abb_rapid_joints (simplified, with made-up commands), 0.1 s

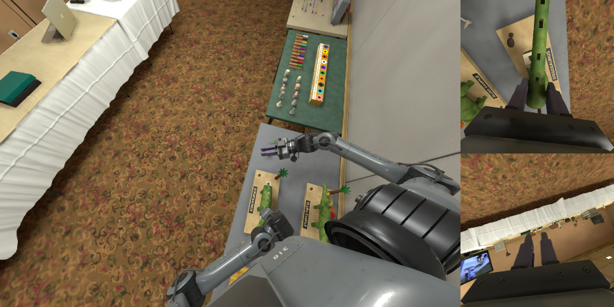R joints -34 55 5 101 -38 23 35, 355 -337 268, 51 72 -47, -74 64 19, 18. L joints 8 -1 -93 96 2 -89 14, 100 -177 200, 14 -13 -98, 97 22 11, 37. Torso joints 707. Base. Camera 206 -31 995, 30 -20 -93, -56 -83 0
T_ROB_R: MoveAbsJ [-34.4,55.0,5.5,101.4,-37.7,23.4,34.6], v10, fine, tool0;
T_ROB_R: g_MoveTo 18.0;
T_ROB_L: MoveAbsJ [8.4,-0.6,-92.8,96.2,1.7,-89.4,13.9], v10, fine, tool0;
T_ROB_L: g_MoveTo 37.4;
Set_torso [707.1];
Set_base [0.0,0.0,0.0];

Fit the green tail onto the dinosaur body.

T_ROB_R: MoveAbsJ [-34.2,55.0,5.3,101.3,-37.7,23.4,34.6], v10, fine, tool0;
T_ROB_L: MoveAbsJ [3.1,-1.3,-87.0,95.5,-4.1,-94.9,25.4], v300, fine, tool0;
T_ROB_L: g_MoveTo 28.2;
